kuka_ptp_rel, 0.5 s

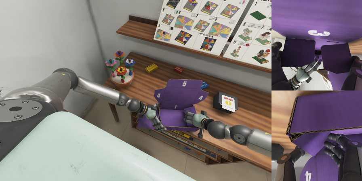R joints 75 51 -120 111 -11 -37 11, 541 -171 819, 57 24 -78, -37 93 1, 40, tips 0 -31 145, 23 36 144, 0 27 146, -23 27 146. L joints 52 45 -103 103 -2 -7 -37, 459 5 800, 31 -76 -58, 92 39 -1, 126, tips 0 94 132, 23 -89 137, 0 -90 136, -23 -91 135. Torso joints 785. Base. Camera 115 34 1502, 53 26 -81, 44 -90 0

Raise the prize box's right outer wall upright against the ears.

R: PTP_REL {A1 -0.28, A2 1.03, A3 -0.25, A4 -0.73, A5 2.06, A6 2.13, A7 -1.42}
R: GRIP(25.1)
L: PTP_REL {A1 0.05, A2 -0.03, A3 0.02, A4 -0.04, A5 -0.07, A6 0.02, A7 0.08}
